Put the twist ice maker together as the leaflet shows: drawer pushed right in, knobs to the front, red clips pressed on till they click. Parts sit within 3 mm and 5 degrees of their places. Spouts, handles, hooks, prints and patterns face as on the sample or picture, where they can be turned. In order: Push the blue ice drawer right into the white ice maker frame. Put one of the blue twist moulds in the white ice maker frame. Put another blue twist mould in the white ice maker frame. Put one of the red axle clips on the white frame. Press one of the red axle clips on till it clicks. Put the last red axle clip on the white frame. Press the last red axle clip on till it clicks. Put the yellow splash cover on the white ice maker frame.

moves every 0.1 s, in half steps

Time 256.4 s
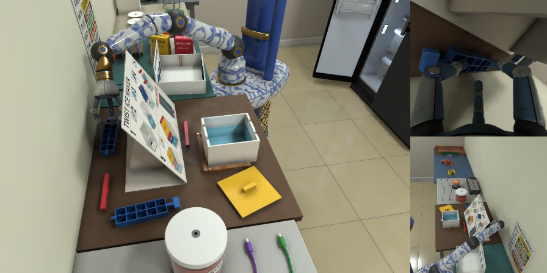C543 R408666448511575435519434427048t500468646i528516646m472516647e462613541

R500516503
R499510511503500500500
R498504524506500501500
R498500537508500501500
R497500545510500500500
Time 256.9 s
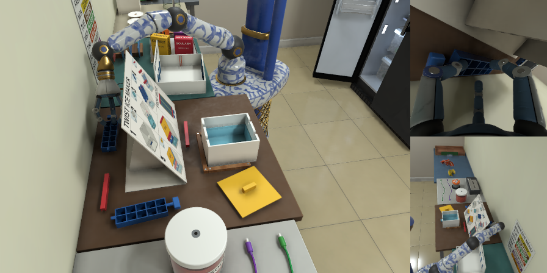C543 R407668454510578439519438424048t500468646i528516646m472516647e463611544

R498500550510500500500
R498502552513500500500
R498502552513498500500
R497502551513498500500
R498502552514500502500
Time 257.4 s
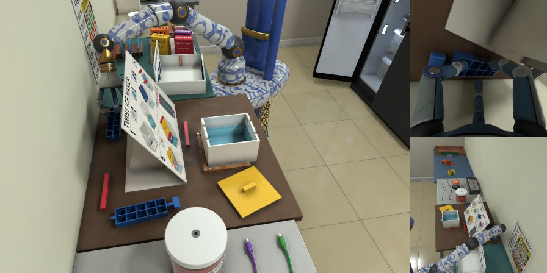C543 R407669469510585448519447417048t500469646i528516646m472516647e465606549

R497502551514500502500t500499501
R497502551513498500500
R498500550513498500500t500499500
R499498541511500501500
R499492531508500501500
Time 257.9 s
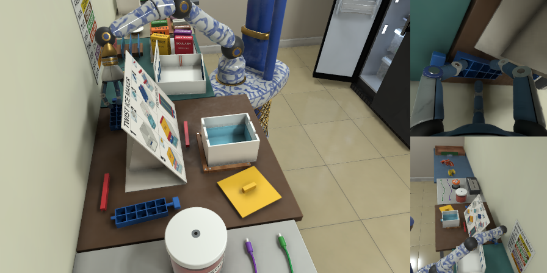C543 R406669481510590457520456413048t500468647i528516646m472516647e467601553

R498484517504500499500
R499478506
R500484500
hold
hold
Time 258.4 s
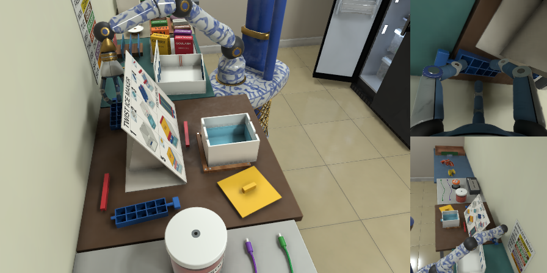C543 R406666483510591459520457412049t500467646i528516646m472516647e468600553

R500484503502494503500t500499500i502501500m499501500
R498468507506486511500
R494462515513470520500t500499500
R489464521519454528500
R484480528525444532500
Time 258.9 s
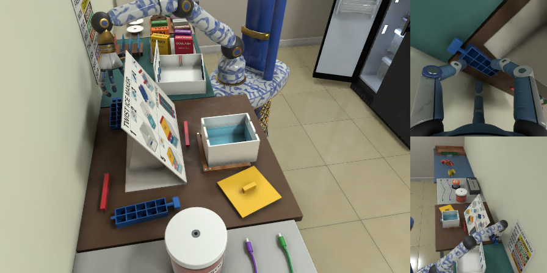C543 R405659487505595469544470415052t500466646i529517646m471517647e469600551

R481500530529438531500
R480524526530440525500
R482542519528446519500
R485544514521462511500
R493534508513478507500
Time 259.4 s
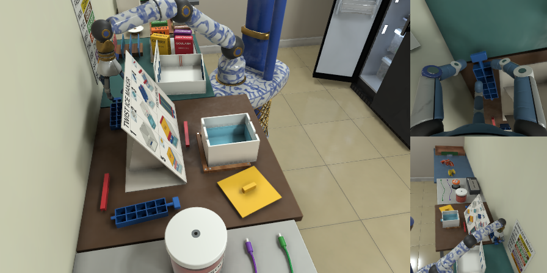C543 R400665494495600494584501445052t500466646i529517646m471517647e468603546

R498520504
hold
hold
R500500500500500500500
R500502500
R500514500
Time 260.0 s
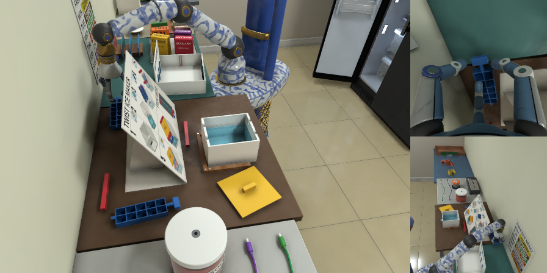C543 R399668494493600496586504449052t500466646i529517646m471517647e468603546

R500526500
R500528500
R500524500t500502500i498499500m502499500
R500516500t500504499i496497499m505497499
Rt500502500i499499500m501499500
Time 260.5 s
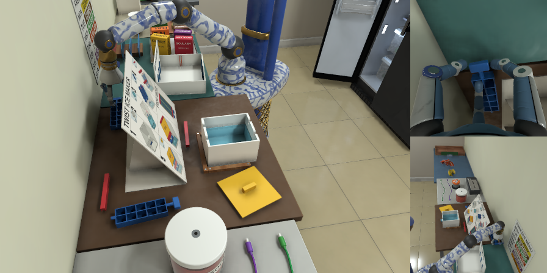C543 R399674494493600496586504449048t500468646i528516646m473516646e468604546

R500502500t500504499i495497499m505497498
Rt500501501i499500501m502499501
Rt500503501i498499501m503498501
Rt500504499i494497498m505497498
Rt500510496i487492494m512493494
Rt500514494i481489491m518489491
